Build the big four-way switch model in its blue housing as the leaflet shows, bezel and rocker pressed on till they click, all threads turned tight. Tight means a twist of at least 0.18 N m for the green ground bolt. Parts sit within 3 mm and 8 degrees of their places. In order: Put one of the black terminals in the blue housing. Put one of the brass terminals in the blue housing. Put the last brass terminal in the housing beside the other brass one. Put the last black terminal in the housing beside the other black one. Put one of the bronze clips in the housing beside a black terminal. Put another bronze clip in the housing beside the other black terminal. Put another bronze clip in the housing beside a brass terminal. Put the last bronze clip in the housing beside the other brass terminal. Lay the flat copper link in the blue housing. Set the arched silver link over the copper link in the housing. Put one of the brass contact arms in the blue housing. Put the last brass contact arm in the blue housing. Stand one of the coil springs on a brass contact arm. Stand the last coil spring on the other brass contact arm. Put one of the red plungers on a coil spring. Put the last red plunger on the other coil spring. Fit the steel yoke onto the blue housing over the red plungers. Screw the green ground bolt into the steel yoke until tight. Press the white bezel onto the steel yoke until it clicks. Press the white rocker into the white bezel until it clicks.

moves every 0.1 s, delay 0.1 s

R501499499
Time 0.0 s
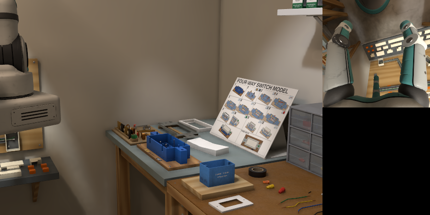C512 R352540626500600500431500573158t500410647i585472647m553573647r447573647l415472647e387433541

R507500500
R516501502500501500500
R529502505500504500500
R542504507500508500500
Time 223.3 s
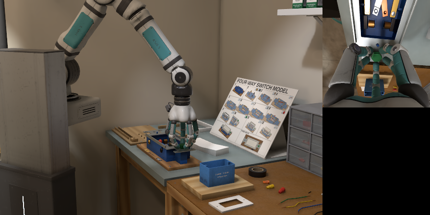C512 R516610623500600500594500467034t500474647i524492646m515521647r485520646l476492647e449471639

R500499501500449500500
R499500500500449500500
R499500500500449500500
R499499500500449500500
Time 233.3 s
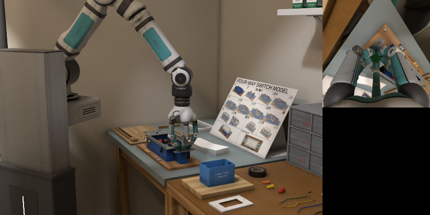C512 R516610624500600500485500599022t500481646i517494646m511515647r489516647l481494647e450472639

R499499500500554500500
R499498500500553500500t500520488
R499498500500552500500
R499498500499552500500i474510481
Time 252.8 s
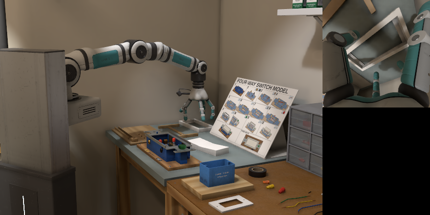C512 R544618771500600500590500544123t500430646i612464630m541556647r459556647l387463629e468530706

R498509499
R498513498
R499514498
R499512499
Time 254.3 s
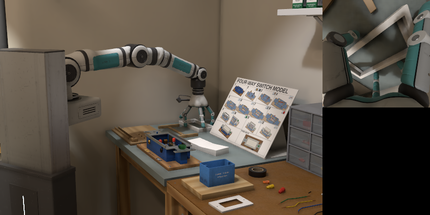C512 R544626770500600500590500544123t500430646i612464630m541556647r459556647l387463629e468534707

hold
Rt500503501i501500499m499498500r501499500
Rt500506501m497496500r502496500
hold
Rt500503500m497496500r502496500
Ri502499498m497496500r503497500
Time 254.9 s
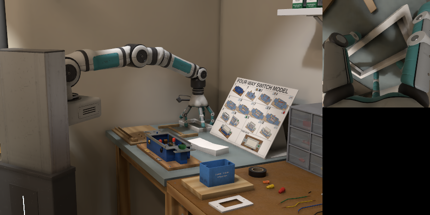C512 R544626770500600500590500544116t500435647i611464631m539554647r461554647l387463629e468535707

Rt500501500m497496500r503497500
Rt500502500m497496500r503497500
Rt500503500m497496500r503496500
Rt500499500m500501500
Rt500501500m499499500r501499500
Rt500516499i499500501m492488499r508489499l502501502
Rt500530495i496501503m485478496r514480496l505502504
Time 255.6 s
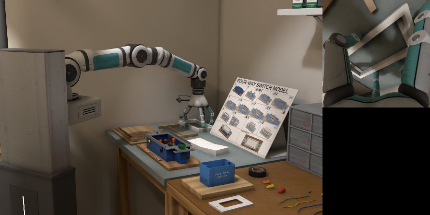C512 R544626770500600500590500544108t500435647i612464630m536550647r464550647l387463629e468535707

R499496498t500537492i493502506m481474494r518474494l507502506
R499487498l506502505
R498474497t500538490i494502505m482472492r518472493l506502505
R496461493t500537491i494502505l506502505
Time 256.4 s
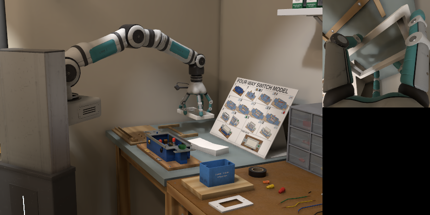C512 R540608762500600501590499544102t500439646i602467638m533548646r467549646l398467638e465514702

R480489454
R480491450500501501500r516471493l503501502
R480492449i494502504m484470492l504501503
R481494448
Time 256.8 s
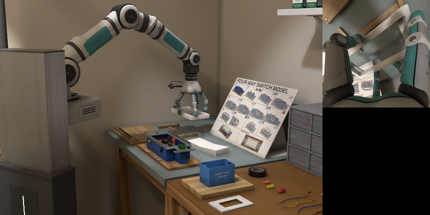C512 R531604740500600501590499543102t500439646i601467639m533548646r466548646l398467638e458489689

R482495448499501500500
R483496448m485470492l503501502
R483497448
R483498448499501501500
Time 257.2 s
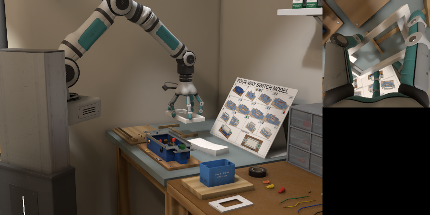C512 R524602717501600501591499542103t500439646i601467639m533548646r466548646l398467639e452478678

R483497448
R484497448r515470493
R484497447
R483498447500501500500
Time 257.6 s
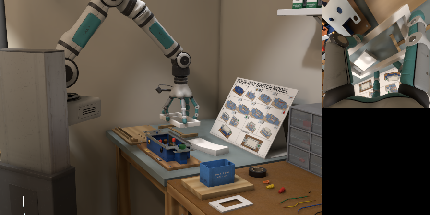C512 R518602697500600501591500542103t500439646i601467639m533548646r466548646l399467639e448472670

R483498448m486469492
R483497448
R484497448
R484497448499501501500
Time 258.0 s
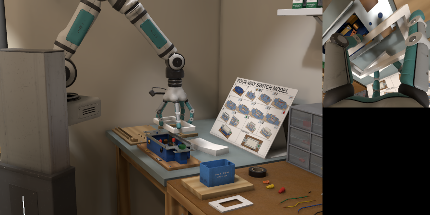C512 R511601675500600501591499541102t500439646i601467639m533548646r466548646l399467639e441467660

R484498449
R487502460
R492509477m487469492r514469493
R497510490
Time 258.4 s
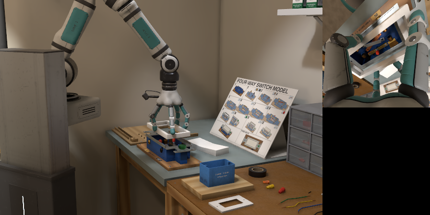C512 R505602656500600501592500540102t500439646i601467639m533548646r466548646l399467639e436464652

R499505497
hold
hold
hold
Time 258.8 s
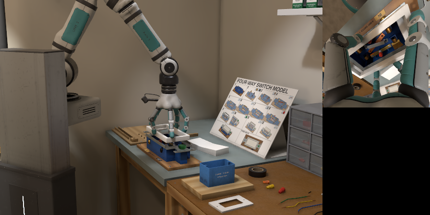C512 R504604654499600500592500540102t500439646i601467639m533548646r466548646l399467639e438464652

hold
hold
R500500501
Rm488468492r513469493
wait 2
R500501500
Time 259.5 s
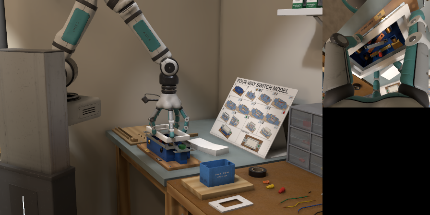C512 R505604655499600500592500540102t500439646i601467639m533548646r466548646l399467639e438465652

R500503501
R500505501
R499505500r512469493
R499505499500501499500
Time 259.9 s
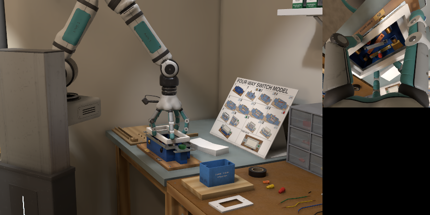C512 R505606655499600500592501540102t500439646i601467639m533548646r466548646l399467639e440465652

R499505499
R499503500
hold
hold
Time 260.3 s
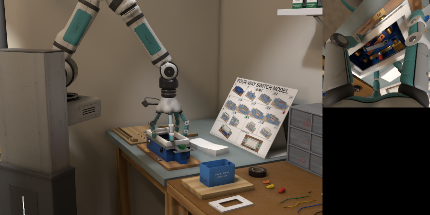C512 R505608655500600500592500539103t500439646i601467639m533548646r466548646l399467639e441466652

Rm489468492r511469493
hold
R500502500
R500505500
R499506499
R499507499
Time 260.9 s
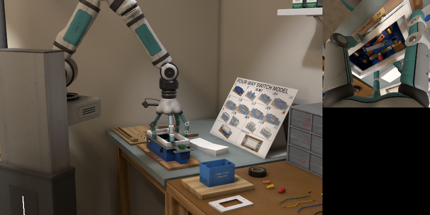C512 R505609655500600500592500539103t500438646i602467638m534547646r466548646l398467639e442466652

R499510499
R499513499i495502504m481473493r519473493
R499514499
R499516500
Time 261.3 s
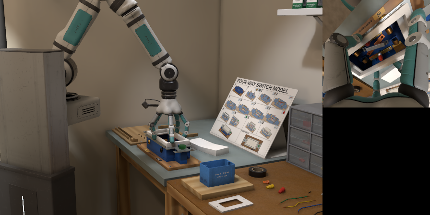C512 R505609655500600500592500539102t500438646i603466638m533547646r467548646l398466638e443467652

R499516500i497502502
R499515500
R499510500
R499505500i494502504
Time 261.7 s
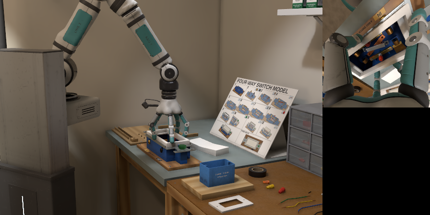C512 R505610655500600499592500539102t500439646i603467637m531548646r469549646l397467638e443467652

R499500500
R499496499
R500495499i493502504
hold
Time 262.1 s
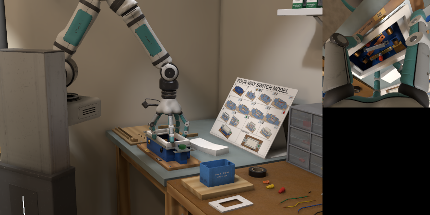C512 R505609655499600500592501539101t500439646i602467638m531549646r469549646l398467639e442467652

hold
R500497500t500519498i498501502m492485498r508485498l500499500
R500498500t500501500i500500501m499500500r500499500l499500500
Rt500499500i500500501m500501500r500501500
Ri501500499m500501500r500501500
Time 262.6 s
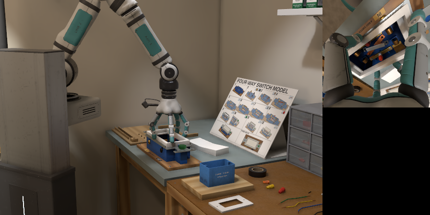C512 R505609655500600500592500539104t500437646i603467638m531549647r468549647l398467638e442466652

Rt500501500i500500499m501501500r499501500
R499499500t500501500i500500499
R499491500t500498500i499500500m502502500r497503500
R502484501500499500500i500500501r498502500
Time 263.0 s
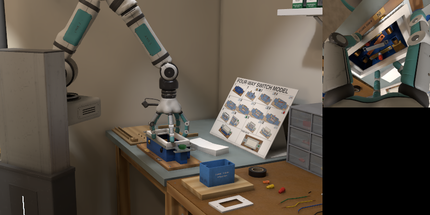C512 R505607655500600500592500539107t500436646i602467638m532551647r467551647l399468639e440466652

R516485507500498500500i502499499m503502500r498502500l498499498
R532490515500497501500t500501500i506498495m503501500r498500500l494498495
R542497519500495501500m503500500r497499500l492497493
R545503520500493500500m503500500l492497494
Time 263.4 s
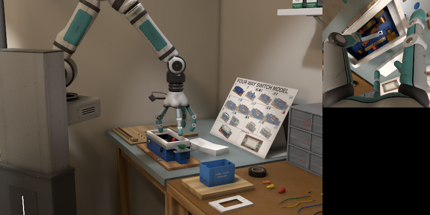C512 R517603660499600500590500544111t500435646i603467638m535552647r465552647l398467638e445468654

R545505521500492499500
R545504520500492499500t500501500i505498496m501500500
R545503520500493499500l495498495
R542506519500493499500i505498496l495498495
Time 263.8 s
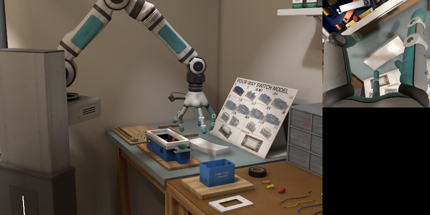C512 R534605668500600500585501553111t500436646i605466636m537552647r463551647l392465634e455475657

R531516515501494499500i504499497
R519526509501495499500i504499496
R508526503500497499500i504499496
R501520500
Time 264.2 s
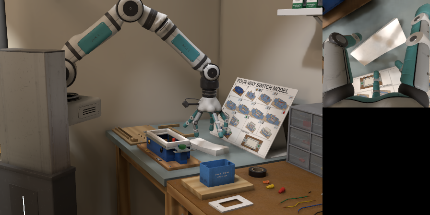C512 R547613674500600500580500560111t500436646i608465633m537552647r463551647l387463629e467486661

R498510499i502499498
R498503499
hold
Ri505498495
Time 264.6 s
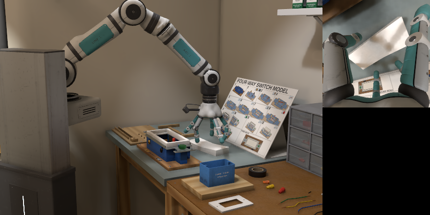C512 R547618674500600500580500560111t500436646i608465634m537552647r463551647l387463629e469490661

Ri506498494
hold
Ri504499496
R498498500
Ri504499496
Ri504499496
R498499499
hold
R499501500t500504500i503499497m499497500r502497500
R498504501t500505500m498496500r503496500
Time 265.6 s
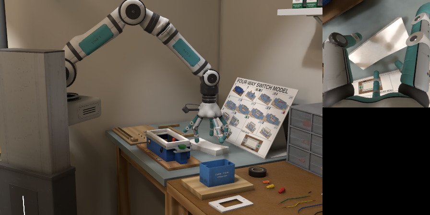C512 R547617674500600500580500560110t500436646i610465632m537552647r463551647l387463629e469489661

R498509502
R498513501t500500501m500499500r500499500
R498515501t500508500i502499498m496494500r504494500l502501502
R498514500t500501500i503499497m499499500r501499500l499500500
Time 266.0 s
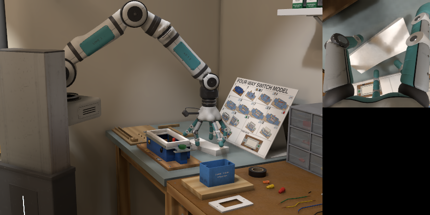C512 R546622675500600500580500560103t500440647i610465632m535548647r466548647l387463629e471491662

R499509500501500500500t500504500m497497500r502496500l500500501
Rt500498500m500501500r499501500l500500499
hold
hold
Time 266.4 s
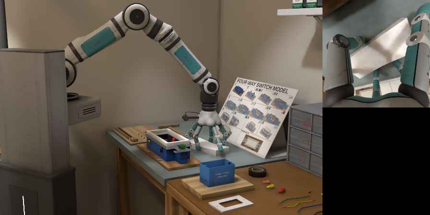C512 R546626675500600501580500560096t500444647i609465632m533546647r467545647l388464630e472494662

Rt500504500m498497500r502497500
Rt500505500m497496500r503496500
Rt500505500
Rt500505500m497496500r503496500
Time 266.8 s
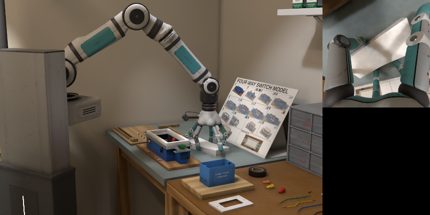C512 R546626675500600501580500560091t500447647i609465632m532544647r469543647l388464629e472494662

Rt500505500m497496500r503496500
Rt500505500m497496500r503496500
Rt500505500m497496500r503496500
Rt500500499m497496500r501500500
Rt500509498i502499498m496493498r505494498l500500501
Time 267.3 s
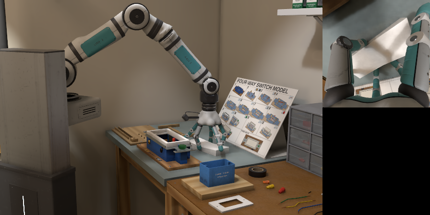C512 R546626675500600501580500560081t500452647i609465632m528540647r471540647l388464629e472494662

Rt500518495i499500500m491487496r510486496l502500502
Rt500527491i496501503m487482493r513481493l505501504
Ri495502504r511482494l506502505
R498494499t500526491i496501503m488481494r511481494l506502505
R498485500i498501502m489481494l506502505
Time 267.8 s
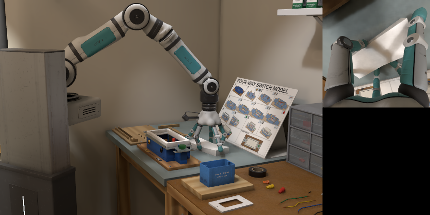C512 R546626675500600501580500560076t500454646i603466638m526538646r474538646l392465632e472494662

R497472499500502500500i499500501l506502504
R493460497500505500500m490480494l506502504
R483458492500508500500l506502504
R469467485499511500500r510480494l506502504
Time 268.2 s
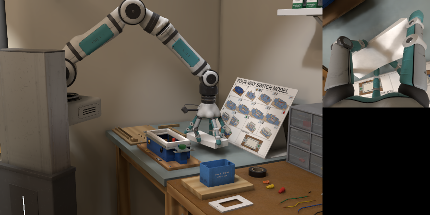C512 R545615674500600501582500557076t500454646i601467639m526538646r474538646l399467638e467487661

R459477481499512500500
R455483479500511500500i499501501m490480494l506502503
R454487478500508501500
R453489478
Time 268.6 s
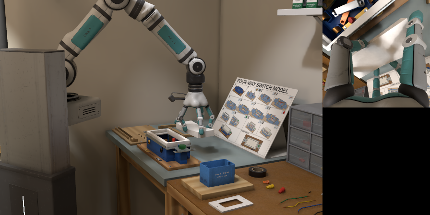C512 R530604667501600500590499543076t500454646i601467639m526538646r474538646l402468640e453474657

R454489478
R455489479
R463494483
R477504490m491479494r509480494l504501503
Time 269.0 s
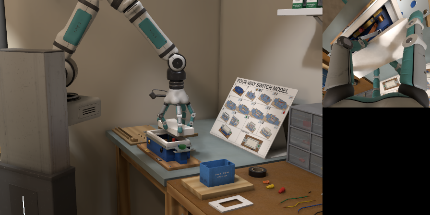C512 R510600657500600500592500540076t500454646i601467639m526538646r474538646l402468640e438465653

R491509495
R498505499
Rr508479494l506502504
R499499500
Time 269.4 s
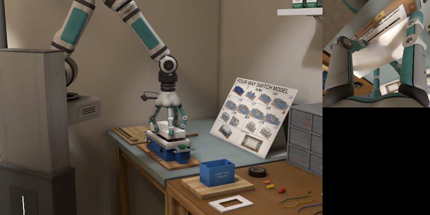C512 R504602655500600500592500540076t500454646i601467639m526538646r474538646l402468640e436464652

hold
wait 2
R500500500
Rm492479494r507479494l507502504
hold
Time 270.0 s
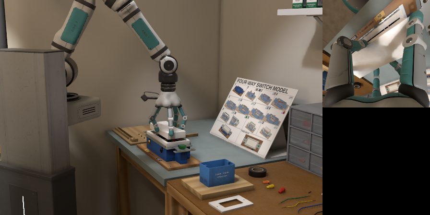C512 R504602655500600500592500540076t500454646i601467639m526538646r474538646l402468640e436464652

R500499500
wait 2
R499501500500500499500
R500503500500499499500
R500505500
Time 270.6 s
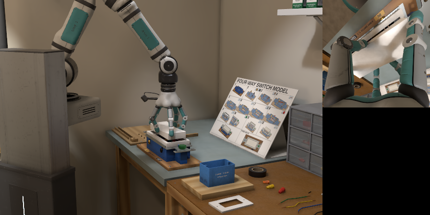C512 R504603655500600500592500540076t500454646i601467639m527538646r473538646l402468640e436464652

R500506499m493478494r507478494
R499506499
R499505500
R499503500
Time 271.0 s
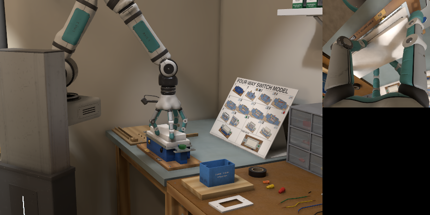C512 R504606655501600500591500541076t500453646i601467639m527538646r474537646l402468640e438465652

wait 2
R499500500t500520494i501500500m493485496r505484496l505502503
Rt500507499i499500500m498494499r502494499l502501501
Rt500499500i499500500m501500500r500501500l501500500
R500500500i500500501m501500500l501500500
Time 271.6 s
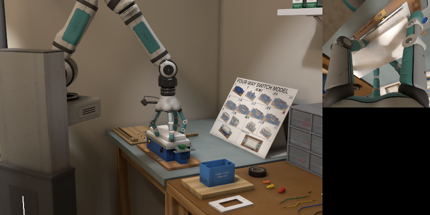C512 R504606655501600500591499541077t500452646i601467639m527538646r473538646l402468640e439465652

Ri501500499m501500500r499500500l501500501
R500499500t500500499i501500499m501501500r499500500
R500493500t500499500i501500499m502502500r498502500
R504487502t500499500m502502500
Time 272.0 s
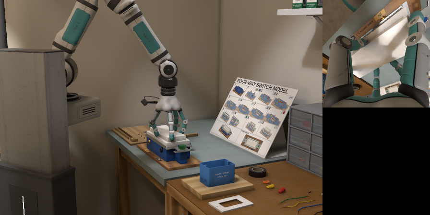C512 R504606655500600500591500541081t500450646i601467639m528539646r473539646l401467640e439465652

R516488507i501500500r498502500l500501500
R527495512i505498496l492498495
R525504511i508497493l489497492
R516509507i509497493l489497492
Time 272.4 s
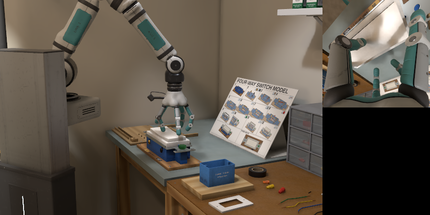C512 R512603658500600500591500541084t500450646i603467637m529541646r471541646l398467638e441466653

R507510503i507498494
R501509500i505498496l494498494
R499510499501500499500l496499496
R499512499t500500501l497499497
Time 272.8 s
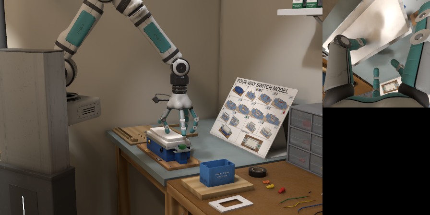C512 R515605660499600499591501541085t500449645i612464630m529541646r471541646l390465632e446469654

R499512500l498499498
Rt500499502
hold
Rt500499503l496499496
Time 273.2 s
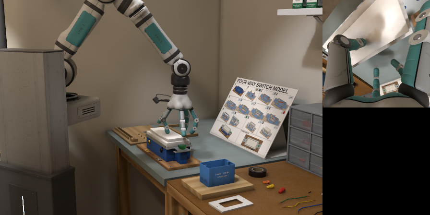C512 R515606659497600498591503541084t500450645i613463629m529541646r471541646l391465633e447469654

hold
hold
R499502500t500494503m503504500r497503500
R499492501t500489502m505506500r495506500
R497476505t500483501m507509500r493509500
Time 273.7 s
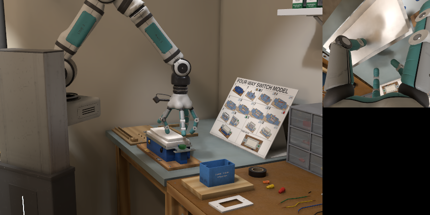C512 R515605660498600499591503541088t500448648i613463629m530542646r470542646l390465632e446469654

R493463512t500487499m507509500r493510500
R486467525t500491498m507509500r493509500
R481479537t500497499
R480488544
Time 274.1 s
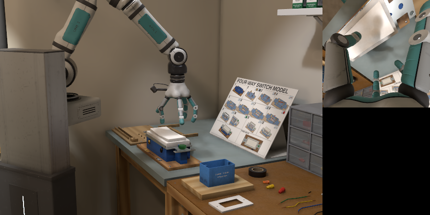C512 R512594665501600500591499541114t500433647i613463629m537552646r462552647l390465632e436464655

R480492546
R479493545
R479492544
R480493543
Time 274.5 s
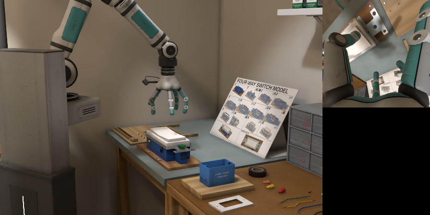C512 R504590685501600500591499541119t500432647i613463629m540555646r460555646l390465632e429462660

R481493541
R485494532
R490496522
R495498510
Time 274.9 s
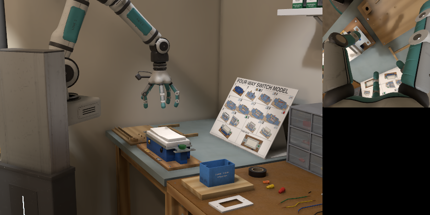C512 R496587702501600500591499541120t500432647i613463629m540555646r460555646l390465632e425461664

hold
hold
hold
hold
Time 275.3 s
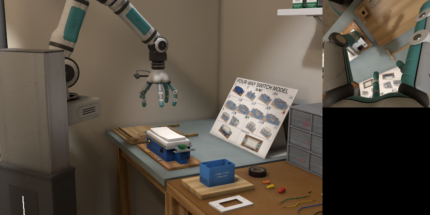C512 R494586705501600500591499541120t500432647i613463629m540555646r460555646l390465632e425461664

hold
hold
hold
hold
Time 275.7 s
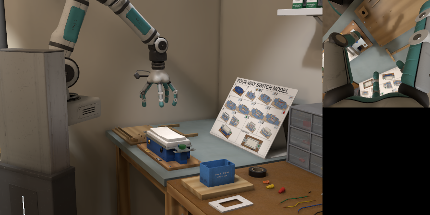C512 R494586705501600500591499541120t500432647i613463629m540555646r460555646l390465632e425461664

hold
hold
hold
